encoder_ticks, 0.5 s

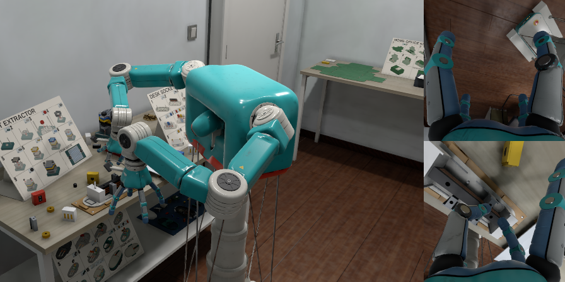R joints 66 58 -79 122 67 -89 -129, 380 -256 107, 10 -21 -97, -88 -48 1, 19, tips 0 -16 123, 93 0 112, 0 16 123, -96 0 109. L joints 61 51 -46 108 -99 106 -26, 438 224 218, 0 0 -100, 0 -100 0, 126, tips 0 73 123, 73 0 123, 0 -73 123, -73 0 123. Torso joints 493. Base. Camera 741 1259 912, -41 -81 -41, -90 44 4
2804,2708,1151,3438,2815,1036,580,19,0,-16,123,93,0,112,0,16,123,-96,0,109,2748,2624,1526,3274,923,3255,1747,126,0,73,123,73,0,123,0,-73,123,-73,0,123,493,0,0,2048

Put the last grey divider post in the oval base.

2817,2715,1161,3445,2836,1024,578,19,0,-16,123,95,0,109,0,16,123,-96,0,109,2747,2624,1526,3274,923,3255,1747,126,0,73,123,73,0,123,0,-73,123,-73,0,123,493,0,0,2048
